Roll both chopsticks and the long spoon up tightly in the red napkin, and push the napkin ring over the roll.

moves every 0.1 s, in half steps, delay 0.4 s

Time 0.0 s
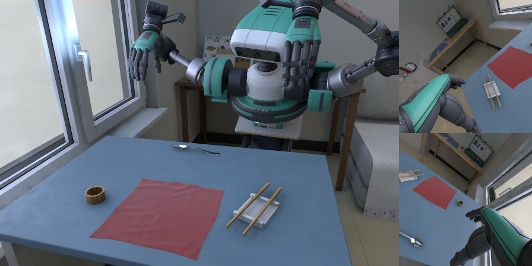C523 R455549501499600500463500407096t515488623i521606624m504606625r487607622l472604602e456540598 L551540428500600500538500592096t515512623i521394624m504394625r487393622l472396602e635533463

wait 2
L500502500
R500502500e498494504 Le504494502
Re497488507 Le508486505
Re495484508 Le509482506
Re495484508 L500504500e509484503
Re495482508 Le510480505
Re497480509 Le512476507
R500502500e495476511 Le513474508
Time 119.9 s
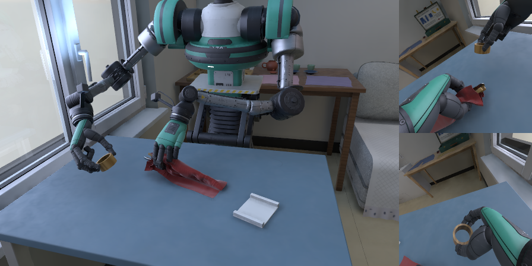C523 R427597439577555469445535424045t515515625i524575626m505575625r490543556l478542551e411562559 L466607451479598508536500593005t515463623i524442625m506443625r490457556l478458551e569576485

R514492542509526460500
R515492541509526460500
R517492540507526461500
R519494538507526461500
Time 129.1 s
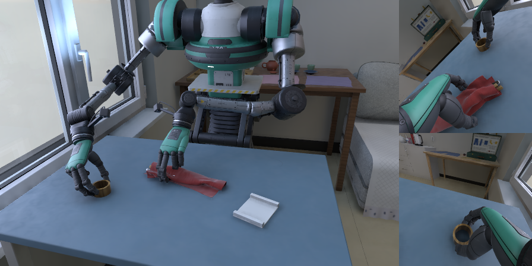C523 R423615431545588486470500405045t515515625i523575626m505575625r490543556l478542551e415564545 L472615451500600500544500590073t515497625i524409626m507409625r490460566l479461560e568574483

L501504502
L500504500
L500506500
L500506500
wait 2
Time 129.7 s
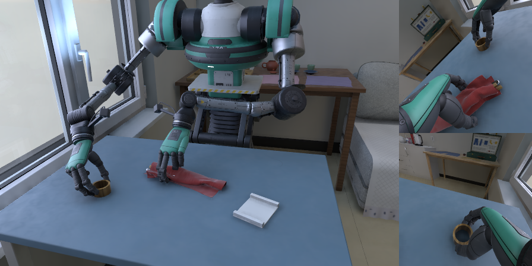C523 R423614431545588486470500405045t515515625i523575626m505575625r490543556l478542551e415564545 L472615451500600500544500590073t515497625i524409626m507409625r490460566l479461560e568574483

Lt500498500i500503500m500504501
Lt500497500i500504500m500505501
Lm500505500
Lt500497500i500504500m500505500
Rt500519496i500491498 Lt500497500i500504500m500505500
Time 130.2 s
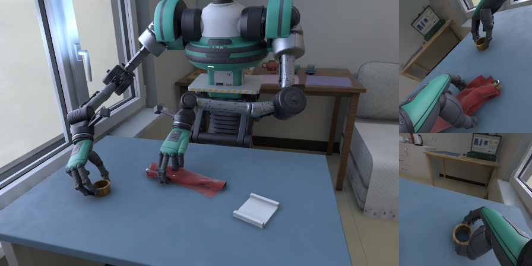C523 R423614431545588486470500405045t515515625i523575626m505575625r490543556l478542551e415564545 L472616451500600500544500590072t515497625i524409626m507410625r490460566l479461560e568574483

Lt500497500i500504500m500505500
Lt500497500i500504500m500505500
L503504501t500496500i500504500m500505500
Li500504500m500505500
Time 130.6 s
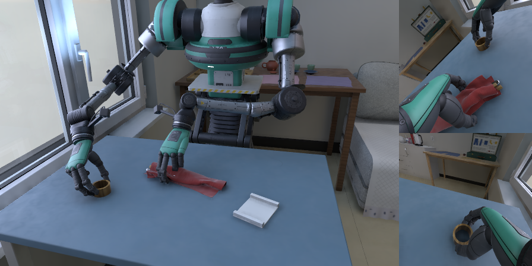C523 R423614431545588486470500405045t515515624i524575625m505575625r490543556l478542551e415564545 L472616450500600500544500590064t515494625i524414626m507414625r490460566l479461560e568574483

Lt500496500i500505500m500505500
Lt500496500i500505500m500505500
Lt500496500m500505500
Lt500496500i500505500m500505500
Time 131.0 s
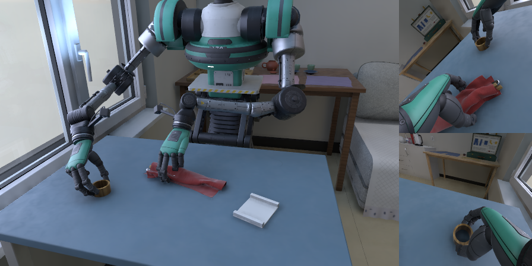C523 R423614431545588486470500405045t514515624i524575625m506575625r490543556l478542551e415564545 L472616450500600500544500590058t515491625i524417626m507419625r490460566l479461560e568574483

Lt500496500i500505500m500505500
Lt500495500i500505500m500505500
L501502502i500505500m500505500
Rt502519497 Lt500495500i500506500m500505500
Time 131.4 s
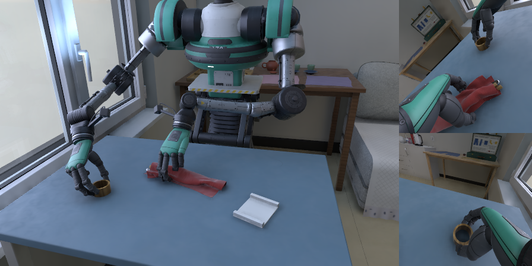C523 R423614431545588486470500405045t514515624i524575625m506575625r490543556l478542551e415564545 L472616450500600500544500590050t515488625i524419626m506425625r490460566l479461560e568574483

L500504500t500495500i500506500m500505500
Lt500495500i500506500m500505500
Lt501494500i499507500m500505500
Lt501494500i499507500m500505500
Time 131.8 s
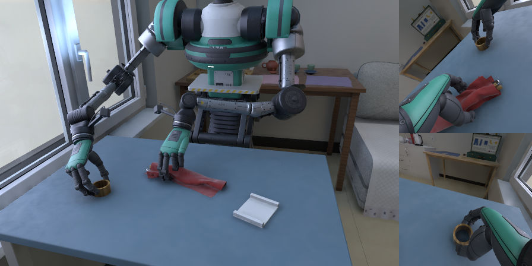C523 R423614431545588486470500405045t514515624i524575625m506575625r490543556l478542551e415564545 L472616451500600500544500590041t515484625i524423626m506431625r490460566l479461560e568574483

L503504501t500494500i499507500m500505500
Lt500494500i500508500m500506500
Lt500494499i500508499m500506499
Lt500493500i500509499m500506500
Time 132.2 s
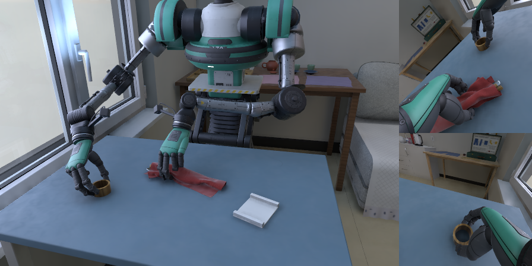C523 R423614431545588486470500405045t515515624i524575625m506575625r490543556l478542551e415564545 L472616450500600500544500590031t515478625i524428626m506437626r490460566l479461560e568574483

L501502502i500509499m500506500
L501502502t500494500m500506500
Lt500492499i500506499m500507499
Lt500492499i500506500m500507499
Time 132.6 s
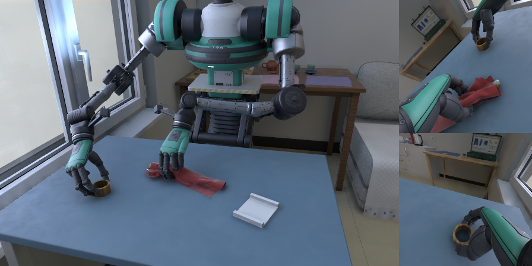C523 R423614431545588486470500405045t515515624i524575625m506575625r490543556l478542551e415564545 L472616450500600500544500590018t515473625i524437626m507443625r490460566l479461560e568574483

Lt500491499m500507499
L502504499t500496499i499506500m499502499
Li499507499
Li499507499
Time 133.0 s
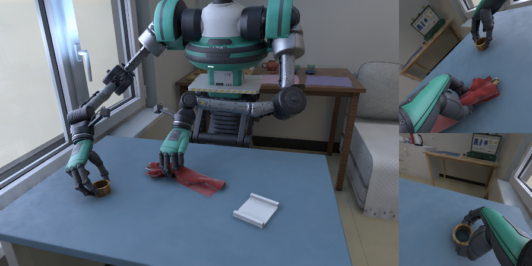C523 R423614431545588486470500405045t515515624i524575625m506575625r490543556l478542551e415564545 L472616451500600500544500590009t515470625i524444626m507448626r490460566l479461560e568574483

Lt500492499i499503499m500504499
Lt501487497i499504498m500506498r500500499l500500499
Lt501482496i498505498m499508497r500500497l500500497
Lt501480495i498506498m499509496l501500497
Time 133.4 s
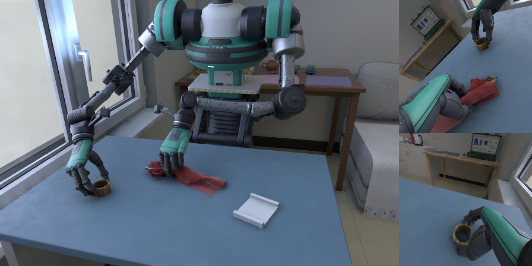C523 R423614431545588486470500405045t515515624i524575625m506575625r490543556l478542551e415564545 L472616451500600500544500590007t515470625i524448626m506449626r490460566l479461560e568574483

Lr500500497
Lr500500497l501499497
Li499507497
L500504500t501480494r500500497
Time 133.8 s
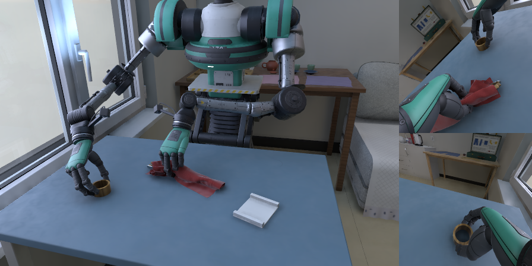C523 R423614431545588486470500405045t515515624i524575625m506575625r490543556l478542551e415564545 L472616451500600500544500590006t515470626i523450626m506450626r490460564l479461557e568574483

Lm498509496r500500497l500500498
Ll500500498
Lr500499497l500500498
Ll500499498
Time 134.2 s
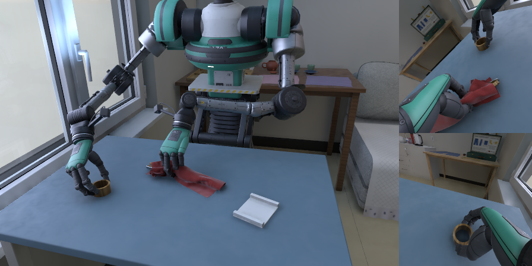C523 R423614431545588486470500405045t515515624i524575625m506575625r490543556l478542551e415564545 L472616451500600500544500590005t515469626i524449626m507450626r490460561l479460554e568574483

hold
Rt501511499i499494499m500495499 Lr499499499
Rt500502500i500499500m500499500 Ll500499499
Rt500499500i500501500m500501500 Lr499499499
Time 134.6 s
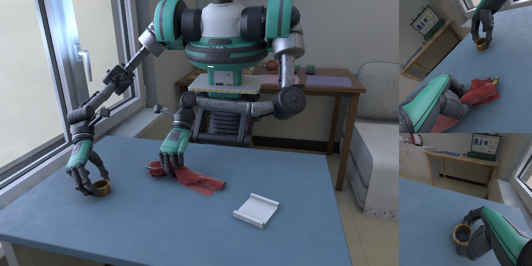C523 R423614431545588486470500405045t515515624i524575625m506575625r490543556l478542551e415564545 L472616451500600500544500590004t515469626i525449626m506450627r491459557l479460552e568574483

Rt500499500i500502500m500502500 Lr500498499
Rt500499500i500502500m500502500
Rt500498500i500503500m500503500
Rt500494500i500508500m500508500r500499502l500499502
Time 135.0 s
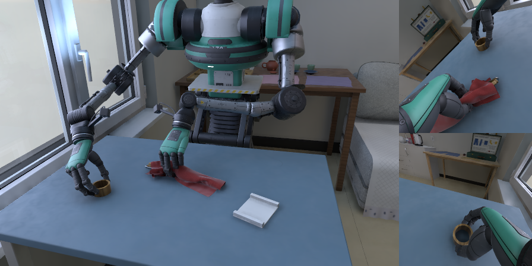C523 R423614431545588486470500405048t515513624i524576625m506576626r490543556l478542551e415564545 L472616451500600500544500590004t515469626i525449626m506450627r490458556l478459551e568574483

Rt500495500m500508500r500497504l501497503
Rt500497500r500497505l501498505 L502504499
Rm501502500r500499506l501499503
R496492501r500500504l500500502
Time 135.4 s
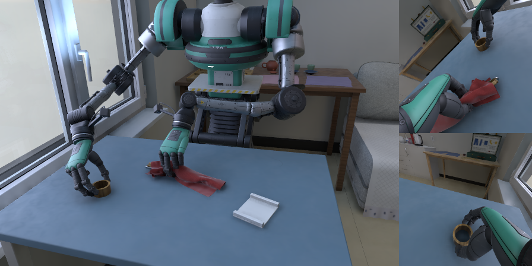C523 R423614431545588486470500405054t515511624i524580625m506580626r490543556l478541551e415564545 L472616451500600500544500590004t515469626i525449626m506450627r490457556l478458550e568574483

R484472504r500501503l500500502
R478458508r500500502 L504500499503500501500
R479456512r500500502e477478513 L505492496505498507500
R489466517500500494500t500501500i500499500l501500502e481482518 L504486494504496511500
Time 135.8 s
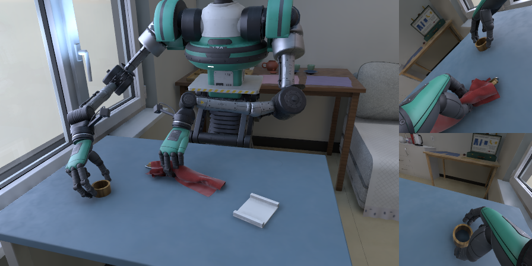C523 R423614431545588486470500405063t515508624i524585625m506585626r490540563l479539556e415564545 L472616451500600500544500590004t515469626i525449626m506450627r490457556l478458550e568574483

R503476525496500482500t501506500i499497500m500497499 L502480495505496513500
R514488531492500473500t500502500i500499500m500499500r500500501 L502478495506496515500
R520496535491500471500t500505500i500495500m500495500l500500501 L504478494506494515500
R523498538491500471500t500505500i500495500m500495500 L504478492507494512500
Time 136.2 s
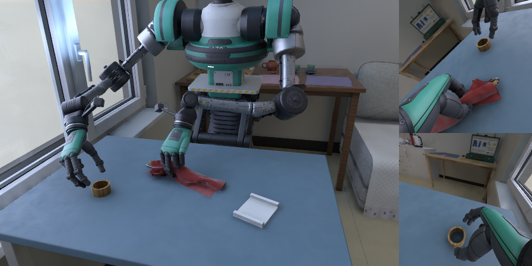C523 R419605433546587485470500405062t515508624i524585625m507585626r490540565l478539558e411560548 L472614450496600502542500591004t515468625i525448626m506449628r490457556l478458550e570574483

R525498538491500469500i500495500 L504478492507496512500
R524498536491500469500t500504500i500495500m500495500 L504480494505496513500
R525500538491498471500t500504500i500495500m500495500 L504480494506496515500
R525500538491498471500t500504500i500495500m500495500 L502482495505496513500
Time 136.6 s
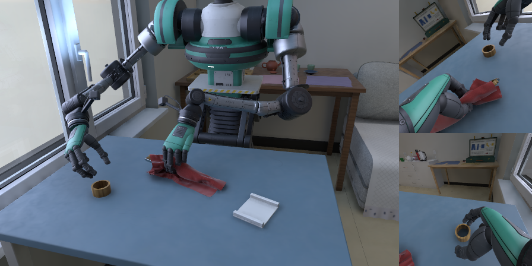C523 R423603440563575480470500405053t515513624i524580625m507581625r490540566l479539559e411561557 L473609449485599507539500592004t515467625i525448626m506449628r490457556l478458550e573575484

R525500538491500471500t500504500i500495500m500495500 L501490497
R527500537491500469500t500507500i500495500m500495500
R526500535491500469500t500504500i500495500m500495500
R520500531493500475500t500504500i500495500m500495500
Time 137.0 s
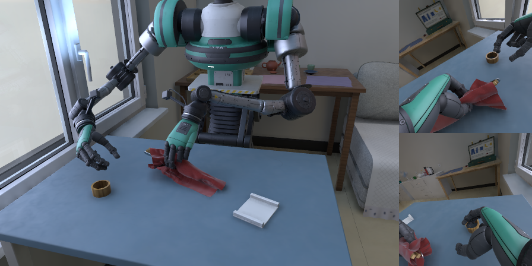C523 R429602448578558476470500405042t515518624i524574625m507575625r490540566l479539559e414565565 L473605448475596510536500593002t514466625i525449626m506450627r490457556l478458550e577575485

R511500517t500504500i500497500
R503500503499500496500m500499500
Rt499500500m500499500
R500500500t500502500i500499500m500499500
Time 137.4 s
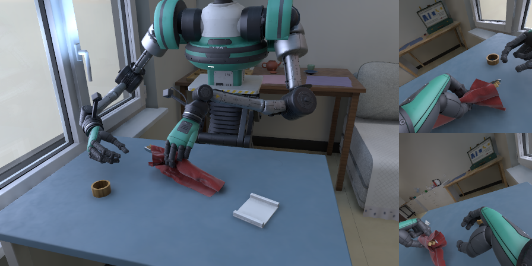C523 R435602456588539472469500405031t515523624i524568625m506569625r490540566l479539559e421570572 L473605447475596510536500593000t515464624i524449626m505451627r490457556l478458550e577575485

Rt500501500i499500500
Ri499500500
Ri500501500
R500500500i501500500
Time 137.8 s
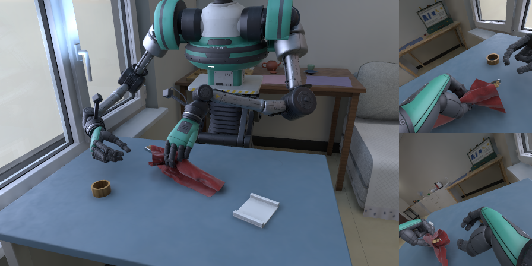C523 R435602456588537472469500405026t515525624i524567625m506567625r490540566l479539559e422571573 L473605447475596510536500593000t515464624i524449626m505451627r490457556l478458550e577575485

hold
hold
hold
hold
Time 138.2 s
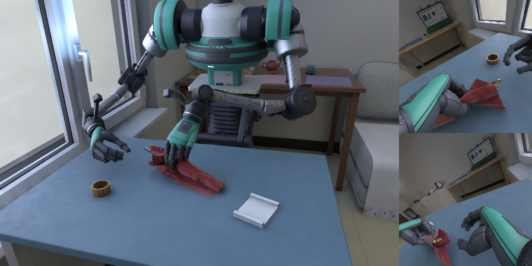C523 R435602456588537472469500405025t515527624i524567625m506566625r490540566l479539559e422571573 L473605447475596510536500593000t515464624i524449626m505451627r490457556l478458550e577575485

hold
R522508513511504507500i500501500m500501500
R546518525520508514500t500499500
R555522533523510517500e457446540
R555520533523510517500i500501500m500501500e447436524
